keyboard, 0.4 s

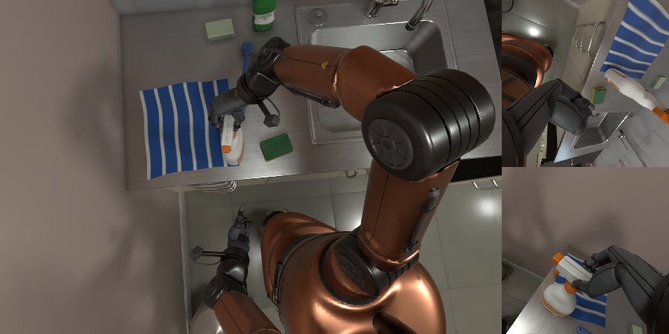R -52 696 193, -1 93 -36, -100 0 4, 18, tips 11 23 104, 16 53 105, 2 53 105, -11 53 103. L -17 779 7, 25 7 97, 2 -100 7, 0, tips 18 -37 68, 15 -40 104, 5 -37 63, -8 -34 55. Camera 998, 0 99 14, 100 0 0

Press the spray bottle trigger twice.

R> a74 w45 x15 L> s3
